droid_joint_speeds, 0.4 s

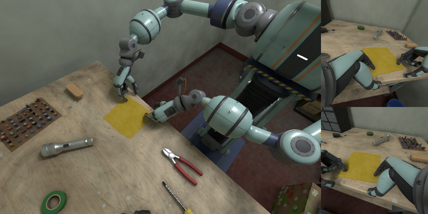R joints 40 82 -54 93 107 -42 8, 511 -440 18, -9 47 -88, 99 -1 -10, 28, tips 15 18 125, 15 77 125, 6 44 74, -10 40 66. L joints 69 -11 -93 77 27 -56 124, 496 -315 17, -4 -68 -73, -99 -7 12, 27, tips 15 -18 124, 15 -76 125, 6 -43 74, -10 -41 66. Torso joints 408. Camera 761 -71 583, -45 -33 -83, -69 71 9

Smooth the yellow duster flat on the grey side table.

[-0.15, 0.25, -0.06, 0.34, 0.03, 0.25, 0.10, 0.72, 0.000, 0.000, 0.000, -0.001, -0.001, 0.002, 0.000, 0.000, 0.000, 0.000, 0.000, 0.000, -0.05, 0.12, 0.00, 0.31, -0.10, -0.17, 0.10, 0.72, 0.000, 0.000, 0.000, 0.000, 0.000, 0.000, 0.000, 0.000, 0.000, 0.000, 0.000, 0.000, 0.000]
